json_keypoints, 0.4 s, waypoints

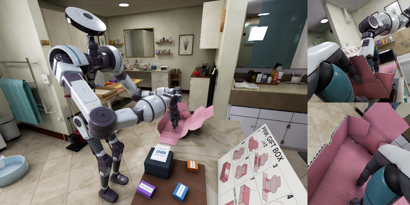R 650 83 27, 16 -13 -98, 12 99 -12, 16, tips 22 32 153, 23 83 155, 9 54 93. L 605 303 69, 8 -70 -71, -38 64 -67, 18, tips 21 -31 153, 23 -85 154, 9 -55 93. Base. Camera 835 -812 585, -34 86 -38, 93 36 -3
{"right": {"points": [631.7, 99.3, 144.8, 648.2, 65.5, 29.4, 652.4, 100.9, 25.2], "thumb": [21.6, 32.4, 153.3], "index": [22.7, 83.0, 155.0], "middle": [8.7, 54.4, 93.3]}, "left": {"points": [595.7, 387.0, 154.1, 597.9, 315.5, 55.9, 612.3, 290.9, 81.5], "thumb": [21.0, -31.1, 152.7], "index": [22.6, -85.0, 154.3], "middle": [8.6, -54.6, 92.8]}, "base": [0.0, 0.0, 0.000]}

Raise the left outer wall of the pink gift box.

{"right": {"points": [632.1, 101.3, 129.6, 646.6, 60.4, 15.4, 651.9, 104.8, 9.1], "thumb": [21.8, 32.5, 153.3], "index": [20.7, 100.6, 157.3]}, "left": {"points": [616.2, 345.9, 158.6, 624.0, 287.3, 52.4, 628.0, 257.7, 75.9], "thumb": [21.3, -31.6, 153.3], "index": [22.6, -85.7, 154.5], "middle": [8.6, -54.5, 92.8]}, "base": [0.0, 0.4, 0.000]}
